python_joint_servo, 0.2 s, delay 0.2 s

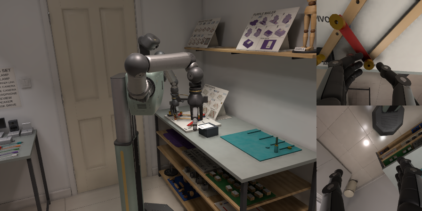R joints 163 60 -142 130 -84 32 55, 378 -346 374, 0 -1 -100, 0 100 -1, 126, tips 0 -75 145, 23 74 147, 0 74 147, -23 74 147. L joints 21 115 -90 97 -22 18 -155, 122 704 72, 1 -1 -100, 53 -85 1, 32, tips 0 26 145, 23 -24 147, 0 -24 147, -23 -23 147. Torso joints 793. Base. Camera 457 -1538 800, -21 94 -27, 98 20 -5
right.servo_j([2.841, 1.053, -2.480, 2.263, -1.469, 0.567, 0.967])
right.gripper.move(0.126)
right.move_thumb(0.000, -0.075, 0.145)
right.move_index(0.023, 0.074, 0.147)
right.move_middle(0.000, 0.074, 0.147)
right.move_ring(-0.023, 0.074, 0.147)
left.servo_j([0.375, 2.008, -1.567, 1.686, -0.391, 0.307, -2.698])
left.gripper.move(0.032)
left.move_thumb(0.000, 0.026, 0.145)
left.move_index(0.023, -0.024, 0.147)
left.move_middle(0.000, -0.024, 0.147)
left.move_ring(-0.023, -0.023, 0.147)
torso.move(0.793)
base.move(0.000, 0.000, 0.000)

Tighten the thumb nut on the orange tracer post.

right.servo_j([2.842, 1.052, -2.480, 2.262, -1.471, 0.569, 0.966])
left.servo_j([0.515, 2.008, -1.623, 1.678, -0.482, 0.290, -2.139])
left.gripper.move(0.033)
left.move_index(0.023, -0.024, 0.146)
left.move_middle(0.000, -0.024, 0.146)
left.move_ring(-0.023, -0.024, 0.146)
torso.move(0.792)
